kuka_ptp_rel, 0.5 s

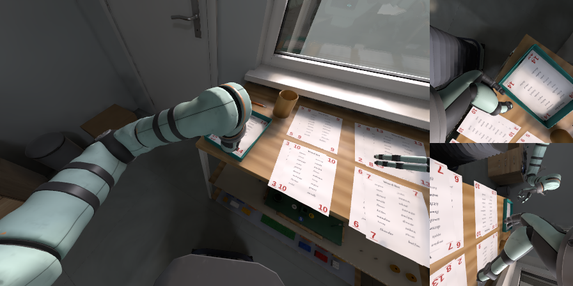R joints -6 74 40 111 139 -86 -66, 449 -424 129, 57 0 -82, 0 100 0, 81, tips 13 -20 99, 18 98 100, 3 99 100. L joints 82 29 -46 114 108 -132 -80, 511 -28 115, 70 -48 -53, 44 -30 85, 11, tips 12 -23 104, 13 -56 105, 6 -37 63. Torso joints 120. Base. Head 6 36. Camera 234 7 452, 59 9 -80, 10 -99 -3

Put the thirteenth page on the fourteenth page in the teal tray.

L: PTP_REL {A1 5.27, A2 1.38, A3 0.87, A4 -0.63, A5 6.57, A6 -1.54, A7 2.85}
L: GRIP(11.0)
